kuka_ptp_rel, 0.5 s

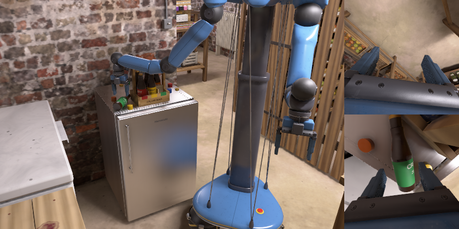R joints 90 33 66 -4 -98 -96, 70 -766 937, -6 -1 -100, -10 99 -1, 72. L joints 0 28 94 0 -109 0, 620 215 1050, 23 0 -97, 0 100 0, 94. Torso joints 770. Base. Camera 1569 129 1626, -84 -31 -44, -34 94 -1

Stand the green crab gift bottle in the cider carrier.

R: PTP_REL {A1 0.63, A2 -0.31, A3 -1.60, A4 0.67, A5 1.63, A6 0.09}
L: PTP_REL {A1 -0.01, A2 -0.10, A3 0.29, A4 -0.01, A5 -0.14, A6 0.01}
